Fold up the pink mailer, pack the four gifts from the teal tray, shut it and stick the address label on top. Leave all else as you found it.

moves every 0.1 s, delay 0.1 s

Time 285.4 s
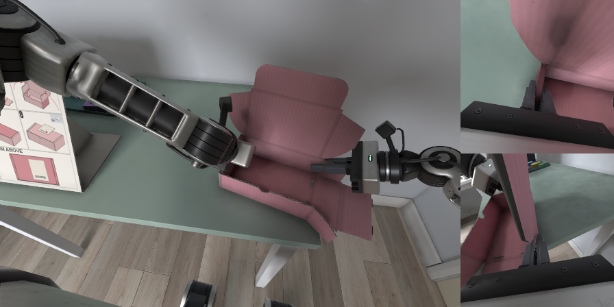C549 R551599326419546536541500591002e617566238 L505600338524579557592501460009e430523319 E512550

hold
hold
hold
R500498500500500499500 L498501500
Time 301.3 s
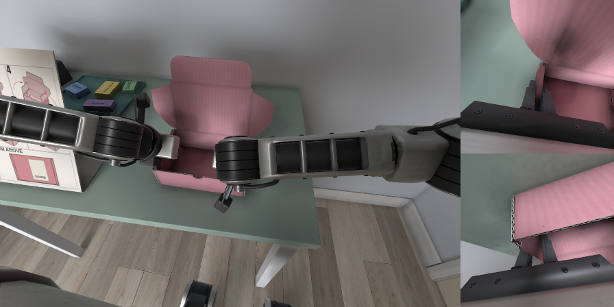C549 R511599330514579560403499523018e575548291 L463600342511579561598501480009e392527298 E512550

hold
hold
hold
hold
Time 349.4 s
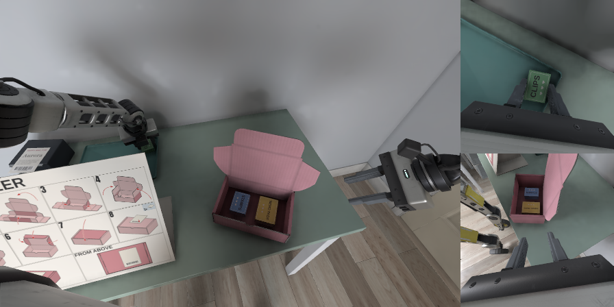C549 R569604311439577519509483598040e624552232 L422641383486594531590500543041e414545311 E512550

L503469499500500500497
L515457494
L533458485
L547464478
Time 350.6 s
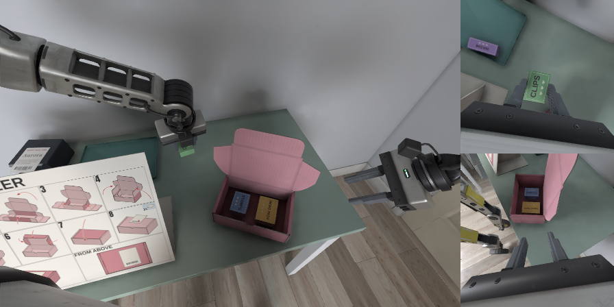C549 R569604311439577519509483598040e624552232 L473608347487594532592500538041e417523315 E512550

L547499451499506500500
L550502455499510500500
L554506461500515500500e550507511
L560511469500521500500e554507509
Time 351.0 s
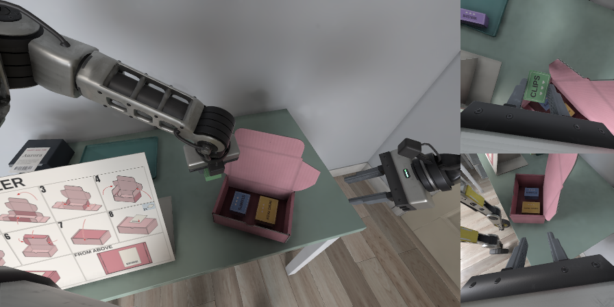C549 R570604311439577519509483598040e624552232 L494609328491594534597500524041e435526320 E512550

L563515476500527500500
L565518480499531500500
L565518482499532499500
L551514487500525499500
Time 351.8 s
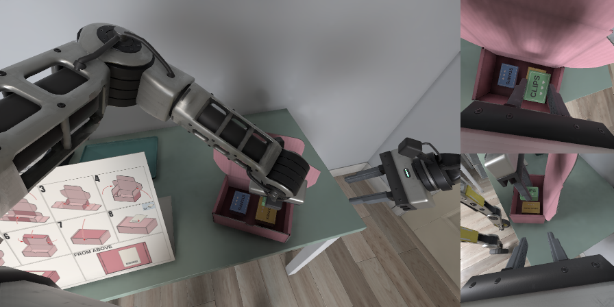C549 R570603311439577519509483598040e625552232 L528618317510594533596500471041e462533319 E512550

hold
L500516500
L500532500
L500536500
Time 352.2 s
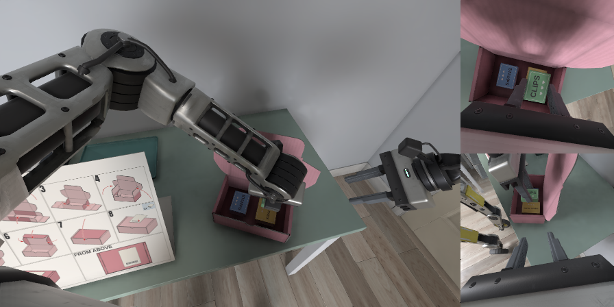C549 R570603311439577519509483598040e624552232 L528625317510594533596500471041e463537319 E512550

L500530501500501500500
L500522500
L500515499500500500510
L500507500500500500507
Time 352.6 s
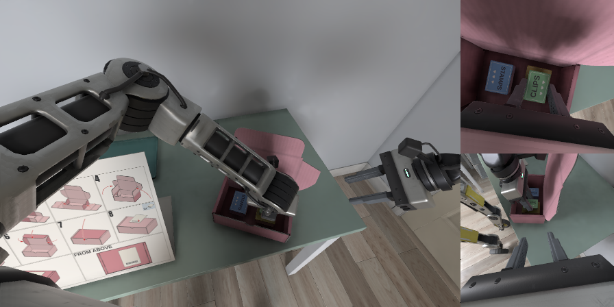C549 R570604311439577519509483598040e624552232 L528635317510594533596500471051e465544317 E512550

L500502500
hold
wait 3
L495475502500496500500
L486453504499490500500
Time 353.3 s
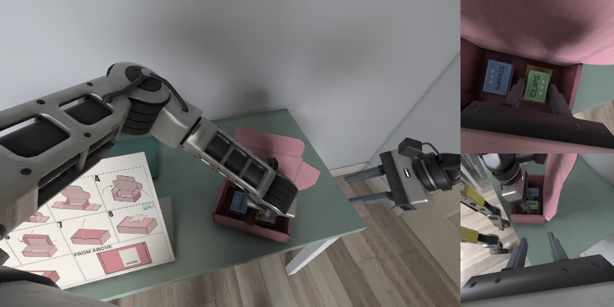C549 R569604311439577519509483598040e624552232 L528635317509594533596500471048e464541318 E512550

L468456507498479499500
L451472510497468499500
L443480513497461499500
L442482513497460499500
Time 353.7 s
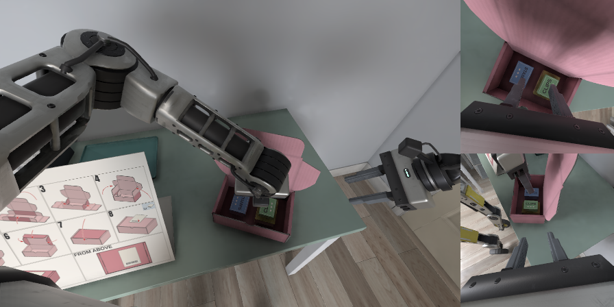C549 R570603311439577519509483598040e624552232 L512618320499595531600498506048e448533321 E512550

L443483512497460500500
L445484513497460500500
L449487515497461499500e458492492
L454491516498461498503e464492491
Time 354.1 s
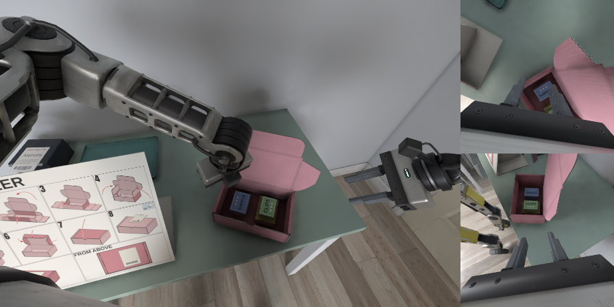C549 R570604311439577519509483598040e624552232 L489611326485596522579499561048e429530319 E512550

L460495519498461498500e471496491
L466498521498461498500
L471501524499461497500
L473504526499461497500
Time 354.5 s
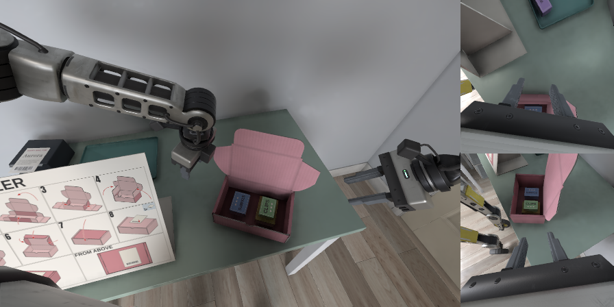C549 R569604311439577519509483598040e624552232 L472609335479597508532499595051e417530315 E512550

L469507527499462497500
L461511526500464498500
L450516521500472498500
L441520516500482498500
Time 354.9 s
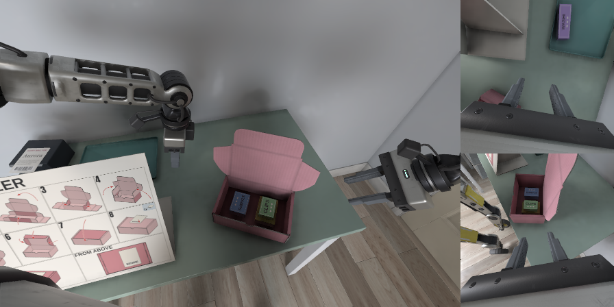C549 R569604311439577519509483598040e624552232 L457613346482598496477500597051e409533311 E512550

L436522509501492499500
L436522505501498500500
L436523503
L440521503e483503485
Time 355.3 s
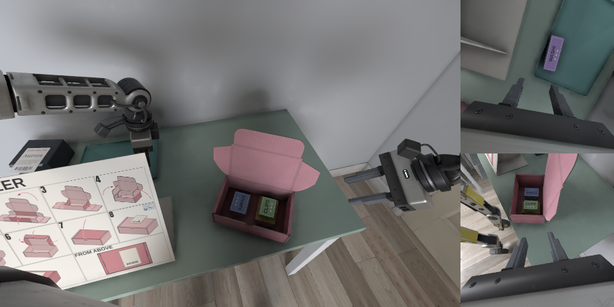C549 R570604311439577519509483598040e624552232 L430623350484599494466500594051e398536302 E512550

L462513502
L487504501
hold
hold
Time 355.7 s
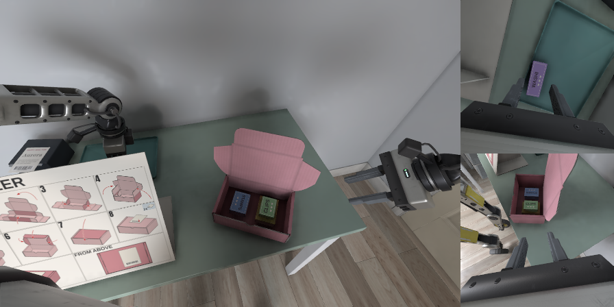C549 R569604311439577519509483598040e624552232 L417627351484599494466500594051e395536300 E512550

hold
hold
L501517500
L500532500
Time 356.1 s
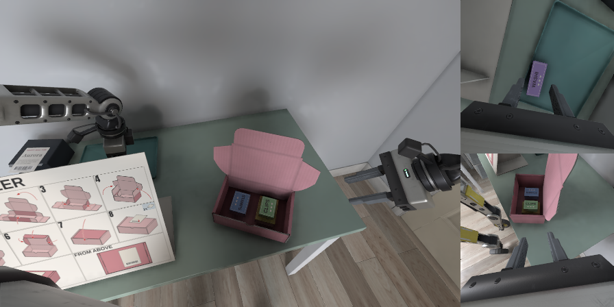C549 R570604311439577519509483598040e624552232 L417629351484599495466500594051e396537301 E512550

L499535500
L500527501
L501515500
hold
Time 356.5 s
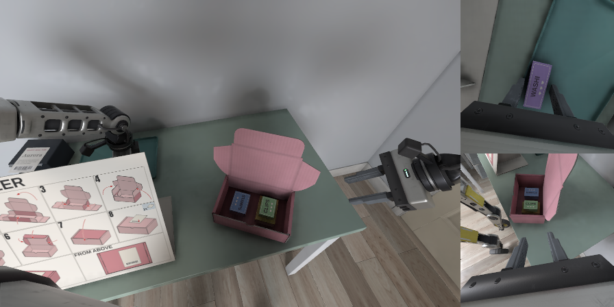C549 R570604311439577519509483598040e624552232 L417641351484599494466500594051e400543303 E512550

hold
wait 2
L500500500500500500497
L500500500500500500497
L500500500500500500497
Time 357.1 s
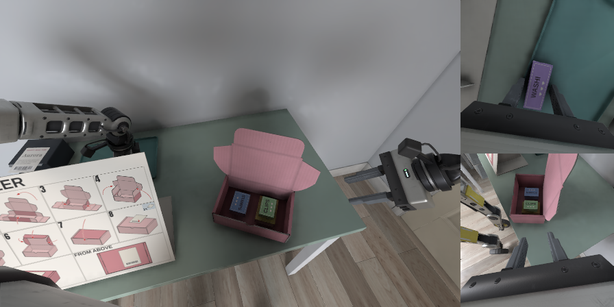C549 R570604311439577519509483598040e624552232 L417641351484599494466500594048e400543303 E512550

L500500500500500500497
L500500500500500500497
L500500500500500500497
L500500500500500500497
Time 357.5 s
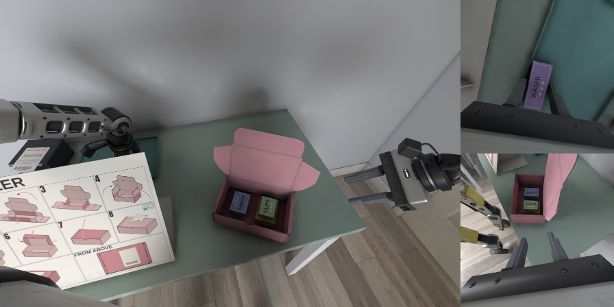C549 R569604311439577519509483598040e624552232 L417641351484599495466500594042e400543303 E512550

L500500500500500500497
L500500500500500500497
L500500500500500500497
L500500500500500500497
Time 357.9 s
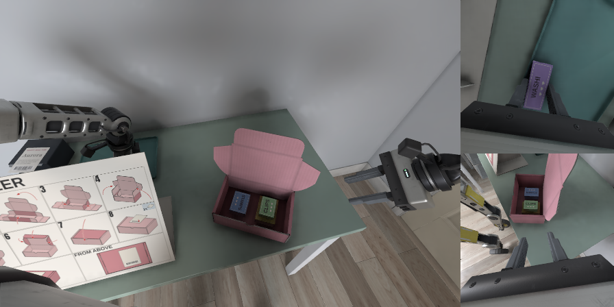C549 R569604311439577519509483598040e624552232 L417641351484599495466500594036e400543303 E512550

L500500500500500500497
hold
L500500500500500500497
L500500500500500500497
L500500500500500500497
L500500500500500500497
L500500500500500500497
L500500500500500500497
L501489500500501500497
L503471500500502500497
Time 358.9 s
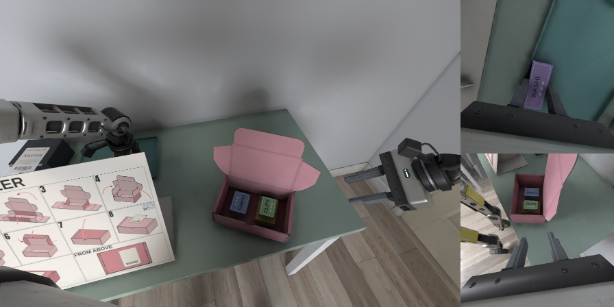C549 R570604311439577519509483598040e624552232 L417640351484599495467500594035e399542302 E512550

L515463498500509500497
L535469495499521500497
L551477493499531501497
L559483492500536501497e515491514
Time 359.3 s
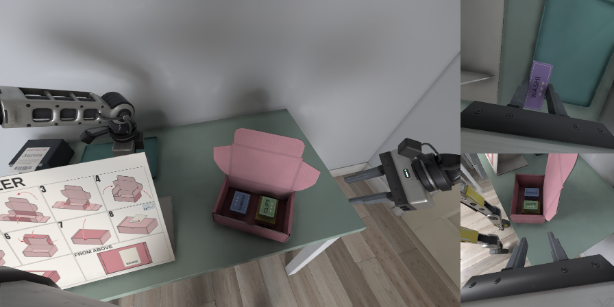C549 R570604311439577519509483598040e624552232 L430626349483598499494500600035e398536303 E512550

L561485491500537500497e520492517
L562486491500537500497e522494517
L561487490500536500497e526496518
L559488488499536500500e527495517
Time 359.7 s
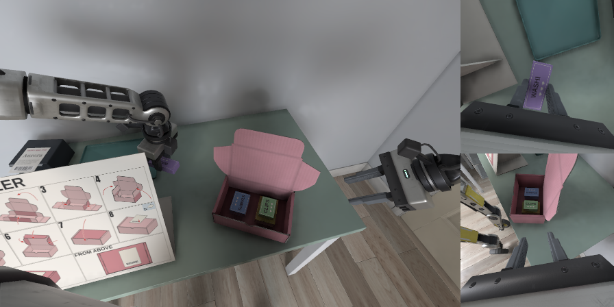C549 R569604311439577519509483598040e624552232 L457620345484598509548500588035e408534310 E512550

L554490484499537500497
L548494478500537500500
L543499473500537499500
L540503469499536499500
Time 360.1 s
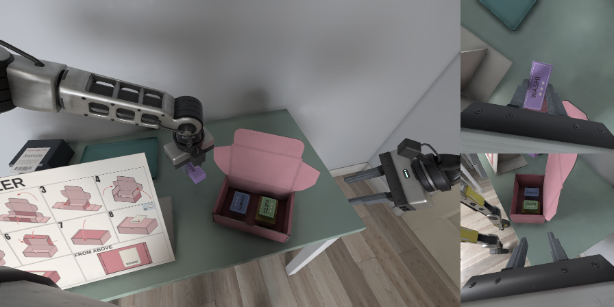C549 R569604311439577519509483598040e624552232 L478618336491598516587500549035e419533316 E512550

L541504471499536500497
L546502477500537500497
L551500483500537500500
L553500487500536500500e543499508
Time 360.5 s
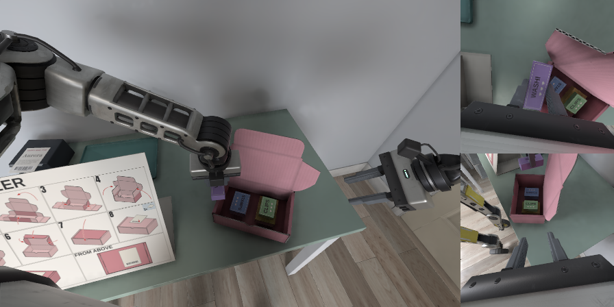C549 R569604311439577519509483598040e624552232 L498619325500598517600500496035e432534320 E512550

L542500491500528500500e534498505
L521499495500514499500e516498502
hold
L499500500500500500497
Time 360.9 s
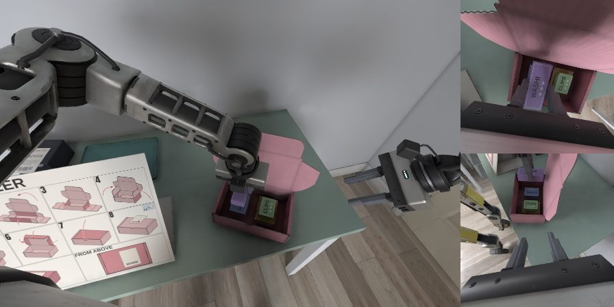C549 R569604311439577519509483598040e624552232 L509619322505598517596500470035e441533321 E512550

L499500501500500500497
hold
L500500500500499500497
L500500500500499500497
